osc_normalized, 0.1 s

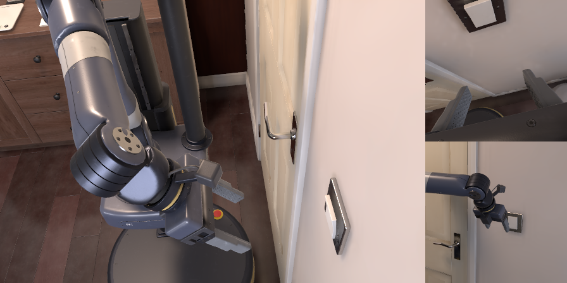R 400 247 1209, -1 65 -76, 100 1 0, 75. Camera 706 248 1741, -66 -4 -75, 5 99 -10

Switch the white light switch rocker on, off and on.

[-0.001, -0.026, 0.004, 0.004, 0.000, -0.002, -1.00]
